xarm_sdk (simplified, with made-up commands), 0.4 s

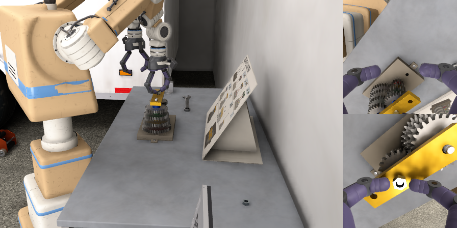R 374 -69 136, 0 0 -100, -96 -28 0, 23, tips 0 -20 130, 0 19 130. L 362 96 180, 0 -1 -100, 99 17 -1, 48, tips 0 33 130, 0 -32 131. Base. Camera -274 -1220 562, 49 79 -36, 85 -52 1
right.set_servo_cartesian([374.3, -69.1, 136.5, 180.0, 0.0, -74.0])
right.set_gripper_position(155)
right.move_thumb(0.0, -20.5, 130.0)
right.move_index(0.0, 19.1, 130.3)
left.set_servo_cartesian([362.2, 95.9, 180.0, -179.7, 0.5, 99.7])
left.set_gripper_position(325)
left.move_thumb(0.0, 32.8, 130.0)
left.move_index(0.0, -32.0, 130.5)
base.move(0.0, 0.0, 0.0)

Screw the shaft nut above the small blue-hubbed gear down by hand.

right.set_servo_cartesian([374.9, -69.1, 136.9, 179.9, 0.2, -18.5])
right.set_gripper_position(156)
right.move_thumb(0.0, -20.9, 129.5)
right.move_index(0.0, 19.0, 130.4)
left.set_servo_cartesian([362.5, 95.6, 179.7, -179.7, 0.5, 99.7])
left.set_gripper_position(324)
left.move_index(0.0, -31.9, 130.5)
base.move(0.1, -0.1, 0.0)
